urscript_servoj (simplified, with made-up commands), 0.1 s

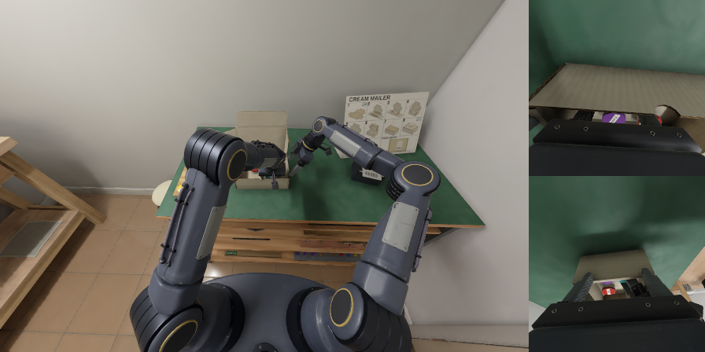R joints 23 64 59 64 -46 75 -62, 600 -100 84, -2 44 -90, -100 -1 1, 89. L joints -38 58 -19 81 -22 35 45, 583 -10 21, 36 2 -93, -5 100 1, 65. Torso joints 465. Base. Camera 49 2 655, 65 2 -76, 3 -100 0
right: servoj([0.3976, 1.1086, 1.0374, 1.1242, -0.8075, 1.3155, -1.0803])
right: rq_move(48)
left: servoj([-0.6579, 1.0093, -0.3319, 1.4196, -0.3754, 0.6069, 0.7778])
left: rq_move(103)
set_torso([0.465])
set_base([0.000, 0.000, 0.0000])

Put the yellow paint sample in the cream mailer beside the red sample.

right: servoj([0.4010, 1.1124, 1.0239, 1.1449, -0.8291, 1.2881, -1.0743])
right: rq_move(47)
left: servoj([-0.6575, 1.0086, -0.3310, 1.4176, -0.3749, 0.6097, 0.7764])
set_base([0.000, 0.000, 0.0003])
